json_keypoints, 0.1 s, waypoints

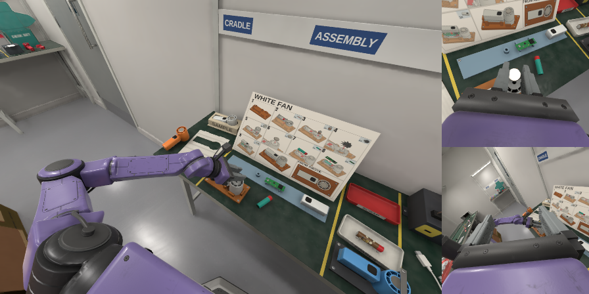R 290 -189 1429, 47 88 -7, 81 -46 -36, 94. L 485 130 1018, 55 -56 -61, -72 -70 0, 27. Base. Camera 121 35 1544, 63 30 -71, 44 -90 0
{"right": {"points": [232.9, -294.7, 1437.6, 243.5, -162.8, 1449.7, 335.9, -215.8, 1409.0]}, "left": {"points": [418.8, 197.9, 1091.8, 467.9, 113.8, 1017.9, 501.8, 146.5, 1018.1]}, "base": [0.0, 0.0, 0.000]}

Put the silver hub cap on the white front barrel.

{"right": {"points": [234.3, -295.8, 1438.0, 245.0, -163.9, 1449.9, 337.3, -217.0, 1409.2]}, "left": {"points": [403.6, 200.1, 1084.0, 459.3, 120.2, 1010.4, 489.1, 153.7, 1010.2]}, "base": [-0.1, 0.0, -0.001]}
